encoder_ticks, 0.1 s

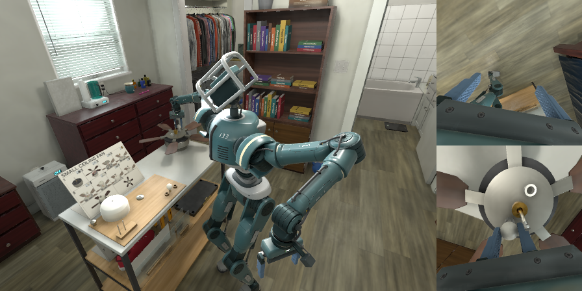R joints 73 119 -96 62 -73 76 -128, 50 -773 168, -1 0 -100, 93 -37 -1, 32. L joints 46 128 -63 120 109 -69 75, 210 528 231, 1 -1 -100, 99 -16 1, 110. Torso joints 433. Base. Camera 559 822 906, -41 -77 -49, -87 49 -4
2877,3399,952,2749,1218,2911,593,32,2571,3507,1331,3410,3286,1264,2901,110,433,0,0,2048

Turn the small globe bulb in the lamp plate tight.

2841,3396,953,2745,1253,2891,897,29,2571,3508,1331,3410,3286,1264,2902,110,433,0,0,2048
